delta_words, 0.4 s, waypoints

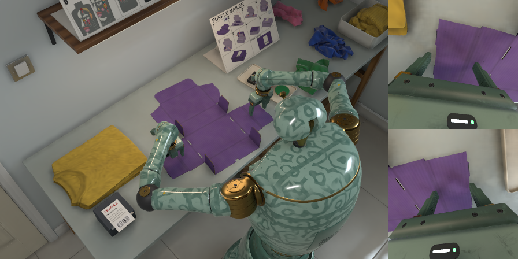R 309 1397 1168, -3 100 -4, 82 5 57, 75. L -99 1397 882, 4 100 3, 83 -5 56, 100. Base. Camera 1422, 0 80 60, 100 0 0

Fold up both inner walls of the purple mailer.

R left 5 down 12 near 4 tipaway 0 open 25 L right 5 down 12 away 4 tipaway 0 B500500500
